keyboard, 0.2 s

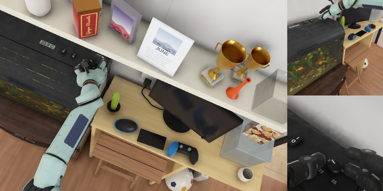R -18 1106 632, -3 48 87, 95 -25 17, 30, tips 0 -27 176, 15 25 178, -15 25 178. L -525 980 262, 83 39 40, 47 -8 -88, 152, tips 0 92 177, 15 -91 178, -15 -91 178. Camera 2243, 18 90 40, 98 -19 0

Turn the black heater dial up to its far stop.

R> i2 q8 j1
